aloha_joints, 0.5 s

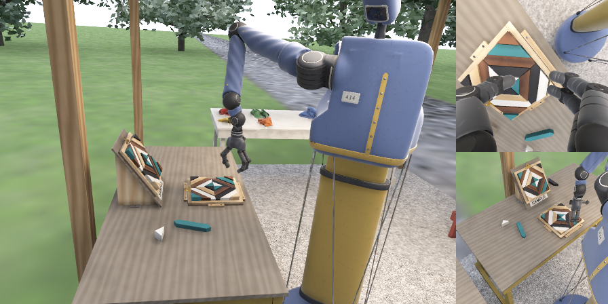R joints 59 123 -117 141 -39 -26 9, 84 -572 984, 0 0 -100, 12 99 0, 61, tips 0 -42 168, 15 41 169, -15 41 169. Torso joints 918. Base. Camera 1479 119 1659, -83 -44 -35, -49 87 6
[1.027, 2.144, -2.046, 2.469, -0.674, -0.455, 0.151, 0.40, 0.000, -0.042, 0.168, 0.015, 0.041, 0.169, -0.015, 0.041, 0.169, 0.918, 0.000, 0.000, 0.000]

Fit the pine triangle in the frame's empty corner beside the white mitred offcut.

[1.005, 2.401, -2.121, 2.298, -0.572, -0.211, -0.220, 0.39, 0.000, -0.042, 0.168, 0.015, 0.040, 0.169, -0.015, 0.040, 0.169, 0.918, 0.000, 0.000, 0.000]
